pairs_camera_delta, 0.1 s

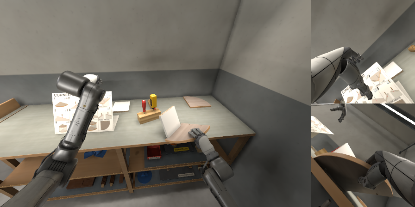R 235 200 694, -22 -20 95, -34 -90 -27, 11, tips 16 35 133, 26 63 135, 7 63 135, -11 64 131. L -331 -72 610, -23 46 86, 6 89 -46, 104, tips 9 10 133, 25 -112 135, 6 -113 135, -11 -113 131. Base. Head -7 32. Camera 612, 0 -85 -53

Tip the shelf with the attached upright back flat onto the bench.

R: position x=+5 y=+19 z=+9 rotation rx=+3.9 ry=-2.9 rz=+4.7 grip=-11 thumb thumb_x=+7 thumb_y=+46 thumb_z=-26 index index_x=-6 index_y=-27 index_z=-13 middle middle_x=-1 middle_y=-14 middle_z=-6 ring ring_x=+0 ring_y=-6 ring_z=-2 | L: position x=+0 y=+0 z=+1 thumb thumb_x=+0 thumb_y=+0 thumb_z=+0 index index_x=+0 index_y=+0 index_z=+0 middle middle_x=+0 middle_y=+0 middle_z=+0 | base forward=+0 left=+0 turn_left=+0.0
